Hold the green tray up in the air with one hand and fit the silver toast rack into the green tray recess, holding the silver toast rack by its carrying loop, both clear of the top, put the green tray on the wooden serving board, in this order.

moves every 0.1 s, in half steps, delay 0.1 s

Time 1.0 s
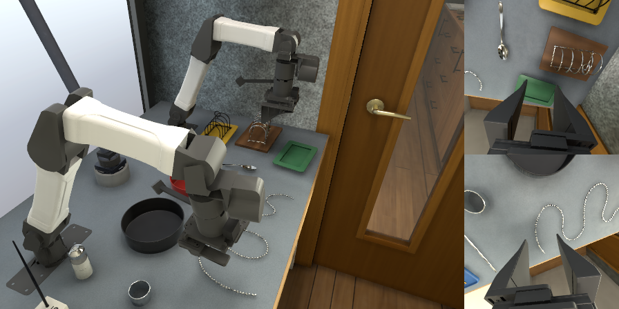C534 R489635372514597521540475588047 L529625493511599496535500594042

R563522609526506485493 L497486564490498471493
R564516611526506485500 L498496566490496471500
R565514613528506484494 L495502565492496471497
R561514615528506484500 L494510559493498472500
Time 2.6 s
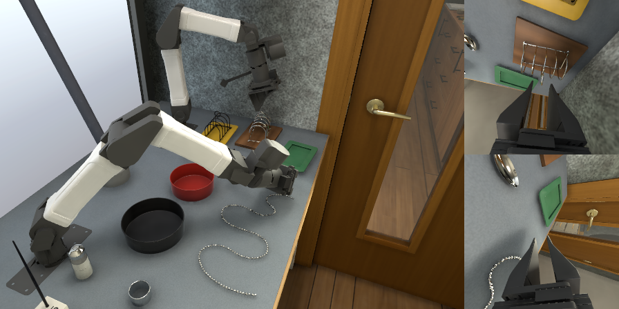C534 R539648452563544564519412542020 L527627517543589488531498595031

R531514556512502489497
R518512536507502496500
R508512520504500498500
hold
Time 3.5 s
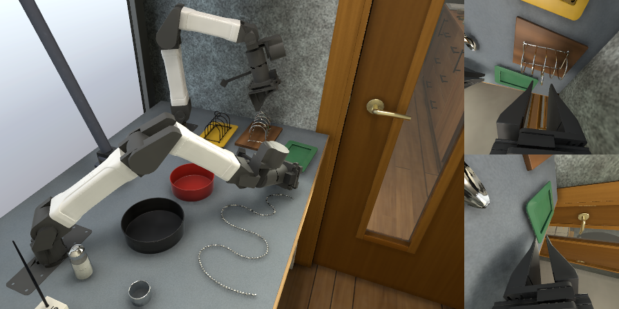C534 R544650462566535566513407535017 L527627517543589488531498595031

R506526512 L505528502
R506528517501502497500 L508534503501498502500
R508528520503502496500 L507536501501498502500
R511526521503502496500 L506534499
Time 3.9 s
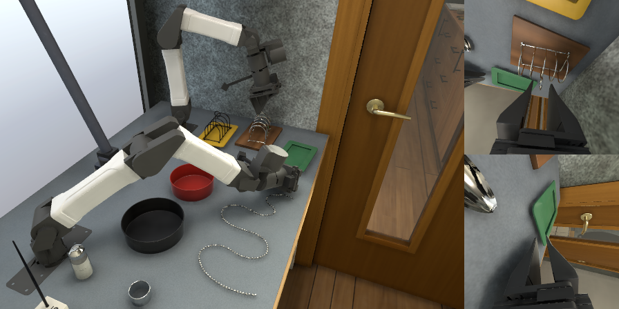C534 R545654464567534566513407535017 L529632517543590488531498595031

R511522521 L506530499
R511518521498500501500 L505528497
R507522526499500503500 L503524496
R504522525 L501520497
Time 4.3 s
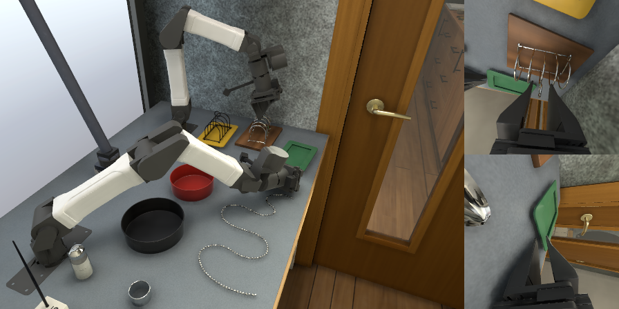C534 R547655468568532566511407534017 L530636517543589489530497595031

R502522521
R500522518
hold
hold
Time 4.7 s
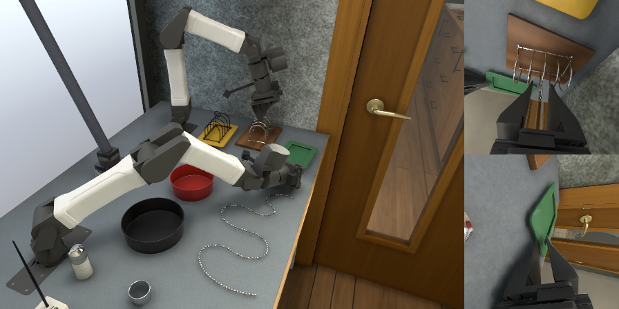C534 R548655470569532566511407534017 L530637517543589489530498595031

hold
R496522506498500505483 L499508498501498502469
hold
hold
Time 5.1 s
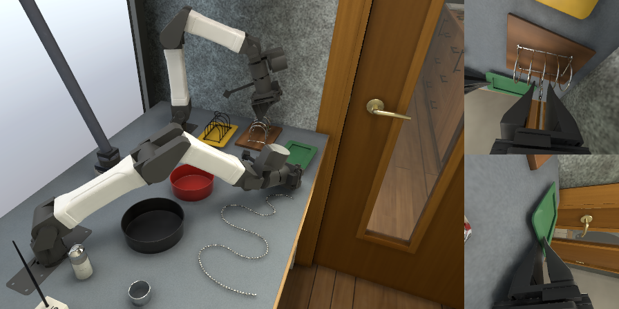C534 R549652471569528567509405531006 L530637516543589489530497595003

L498508501
R484560495486502516500 L501500502500500500500
R487532496489502510500 L503484501501502497500
R488502499494504505500 L505462502500504496500
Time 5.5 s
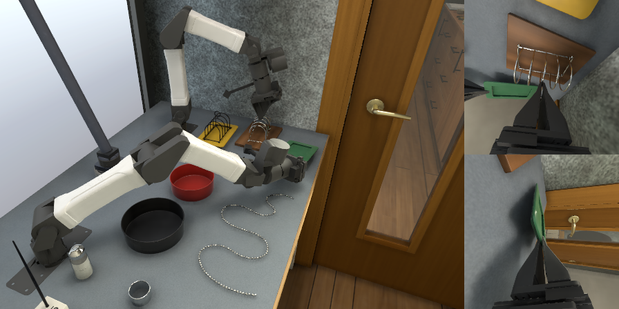C534 R550647472570523568505404527003 L530636517543590489530497595002

R490470503500504500500 L507432505500506496500
R488438506508502494500 L508410503501510493500
R483404511520498485500 L505400502502514495500
R479380520527498477500 L499404503502516499500
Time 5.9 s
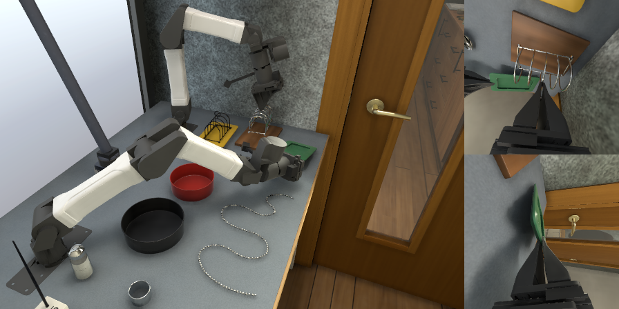C534 R548645472571522567507403525003 L530623517543589487536497593002

R472364528531496473500 L499410503502514499500
R462366540530496471500 L499428503500512500500
R452382551527496475500 L499450503500510500500
R443400560525494478500 L499466503
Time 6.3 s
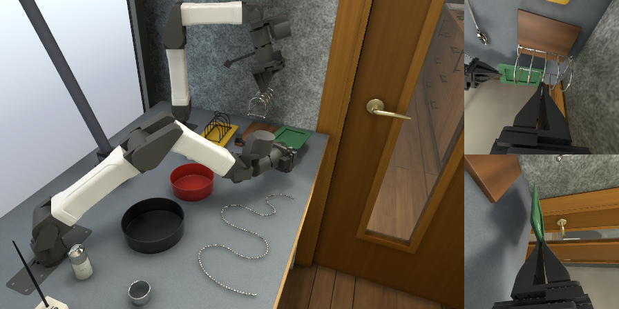C534 R541634478571508570499401513003 L530609518542589484543496590002

R439418565522494482500 L500476500500504500500
R435426567520494483500 L502484499
R434426568520494483500
R436422564521494485500
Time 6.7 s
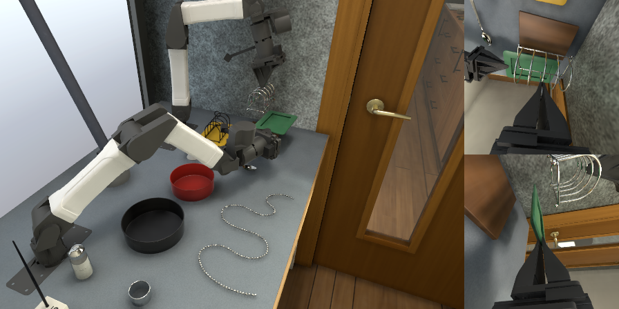C534 R529631491568501573495400506003 L530607518541590484544496590002

R442418557521496485500
R453424544520496485500
R468436530
R479446520514498488500
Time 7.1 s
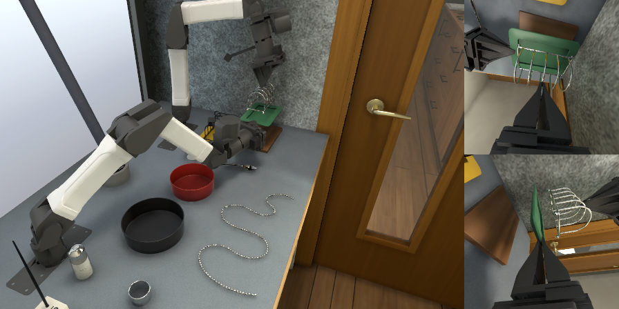C534 R520630500566498575494400502003 L530607518541590484544496590002

R491456509513500491500
R498462501
R502464499
hold
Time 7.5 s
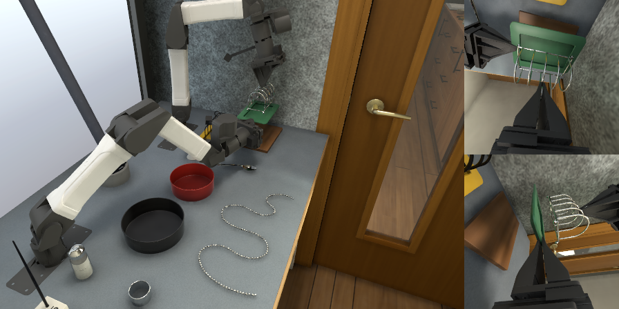C534 R519630501566497575494400501003 L530607518541590484544496590002

hold
R501468497 L501500502498502496500
L497504504500500496500
L491512505499500494500
L487516505
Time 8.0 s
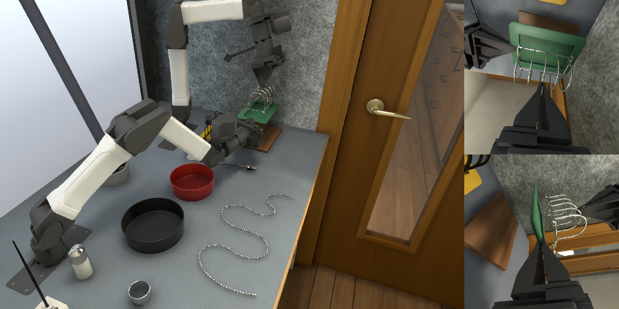C534 R519629501566496575493400501003 L529608518542589484544496590002

L491516505
L497512504500498496500
L504510503
L503510501
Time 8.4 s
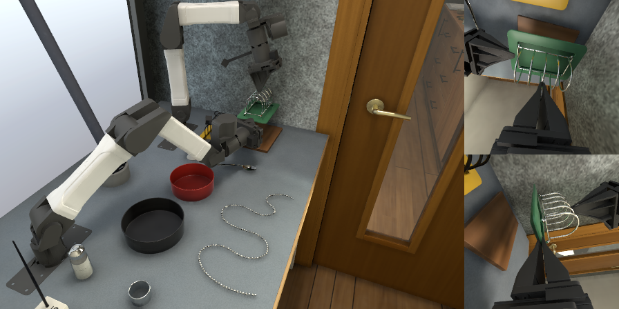C534 R519629501566496575493400501003 L528612519542589484543496590002

L504508500
L503506501
hold
hold
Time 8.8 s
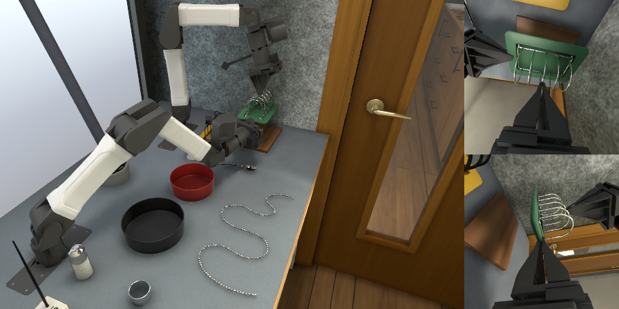C534 R519630501566497575494400501003 L528614519543589484543495590002

L504500500
hold
L503500501499500498527
hold
hold
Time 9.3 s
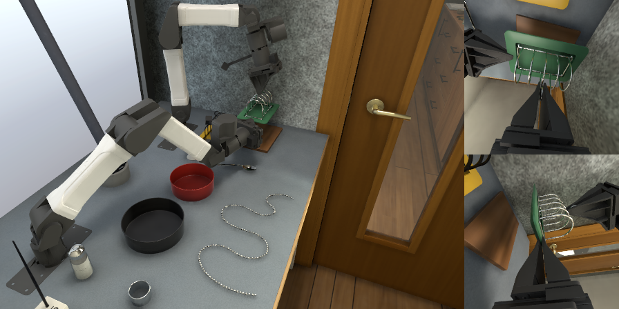C534 R519630501566497575494400501003 L528614519543589484544495590028

hold
L501498502
L498488501
L494474501500500500500
L488450504
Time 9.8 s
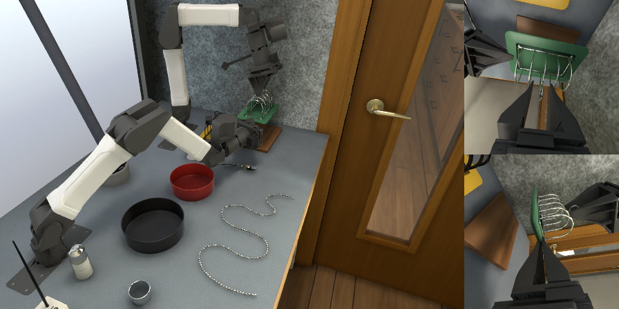C534 R519630501566497575494400501003 L527612519542589484543496590029

L488434506
L488436506500502500500
L491450505
L495470503
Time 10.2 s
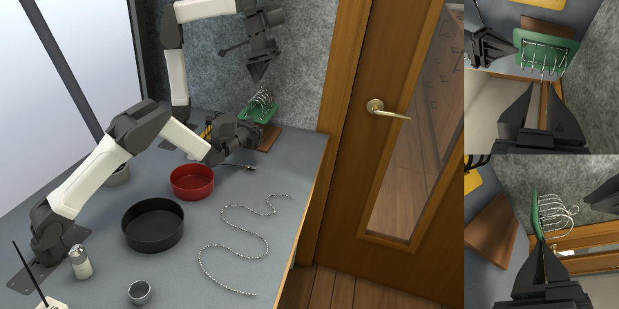C534 R519630501566497575494400501003 L525600520543589484544495590029

hold
hold
hold
R503444501509502491500
R505432504505502488500
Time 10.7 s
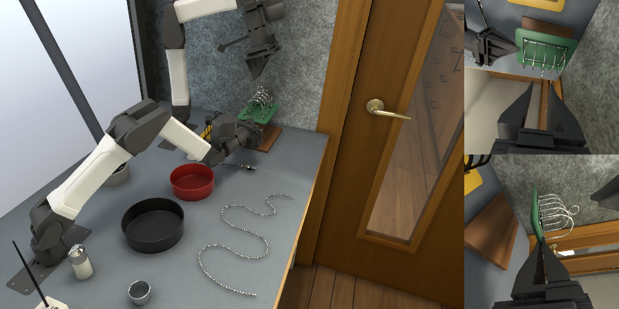C534 R519630501566497575494400501003 L525599520543589484544495590029

R512462505495502496500
R516484510492502497500
R516482514495502496500
R520472512502502490500
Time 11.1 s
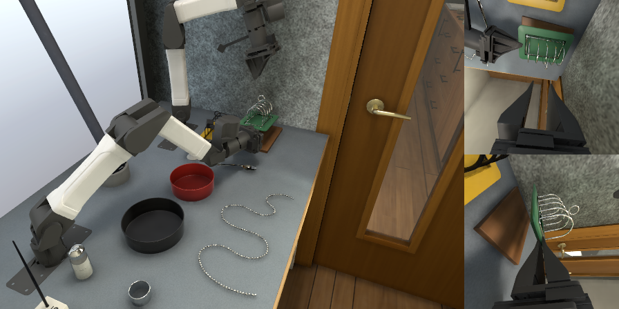C534 R520639502566512574502401515003 L525599520543589484544495590029

R516470510507502487500
R509476509
R505478506510500488500
R505470506510500488515
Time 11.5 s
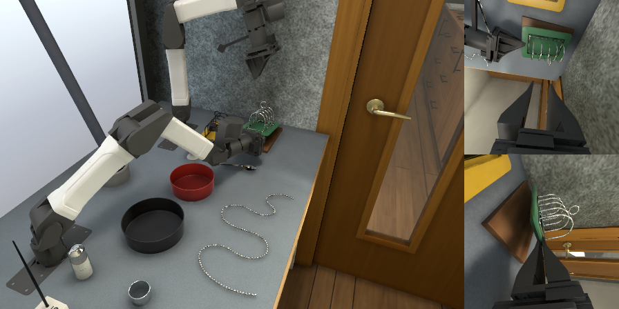C534 R521643502567516573503402519003 L525599520543589484544495590029

R505450506508500489500
R505442506505500493500
R504448507498500496500
R507456505491500500500
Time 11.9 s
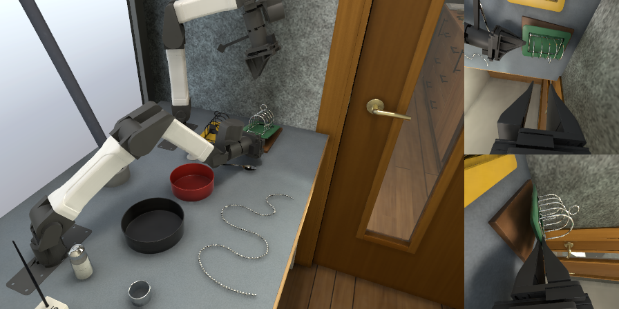C534 R521644502567517573503402520004 L525599520543589484544495590029

R506468508485500501500
R505476509481500503500
R505492506482500505500
R505506504486500503500
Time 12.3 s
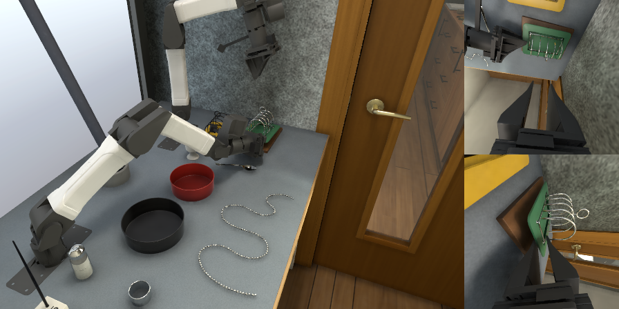C534 R521649502565534569511407535018 L525599520543589484544495590029

R505510504489500501500
R504516503492500502500
R501522502493500504500
R499526503
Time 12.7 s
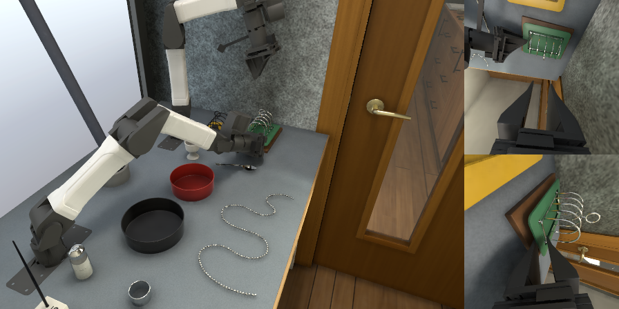C534 R521651501563541566514411543018 L525599520543589484544495590029

R499524503
hold
hold
R500500496499500498500
R498482487501500497500
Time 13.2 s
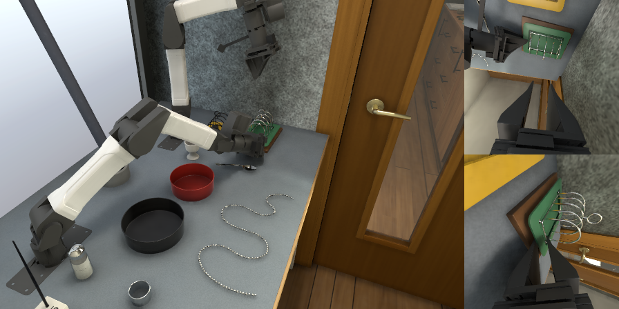C534 R522651501564541565514411543018 L525599520543589484544495590029

R491478482
R486476473501500497503
R485464463
R484452452501500497506
